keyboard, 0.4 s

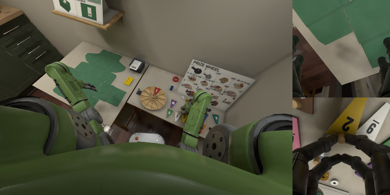R 312 742 230, 0 100 1, -100 0 -5, 7, tips 19 -11 146, 18 12 146, -18 5 144, -18 -6 144. L -455 647 342, 0 100 0, 81 0 58, 126, tips 18 74 147, 18 -74 147, -18 -74 147, -18 74 147. Base. Camera 794, 0 90 43, 100 0 0

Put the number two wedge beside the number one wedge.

R> a50 r14 w68 i1 e9 l1 x7
